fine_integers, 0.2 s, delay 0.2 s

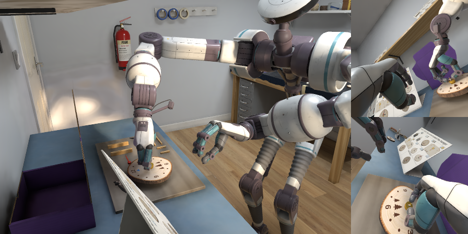R 797 -129 54, 0 0 -100, 74 67 0, 7, tips 22 38 133, 27 75 135, 8 55 80. L 702 36 126, 81 -10 -58, -57 8 -82, 31, tips 21 -32 153, 30 -83 155, 6 -84 154. Base. Camera 1281 525 551, -64 -67 -37, -72 70 -2
79720,-12919,5403,-12780,-28661,-4,691,2162,3767,13318,2656,7473,13535,843,5522,7959,70172,3650,12615,-15452,17685,-9043,3069,2110,-3230,15347,2977,-8303,15459,591,-8375,15409,0,0,0

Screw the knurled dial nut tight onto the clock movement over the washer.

79396,-12760,5201,-19201,-24917,-71,0,2526,4677,12975,2762,6760,13211,842,5568,7908,70192,3710,12606,-15457,17686,-9045,3095,2092,-3233,15349,2975,-8339,15412,593,-8380,15467,5,9,1
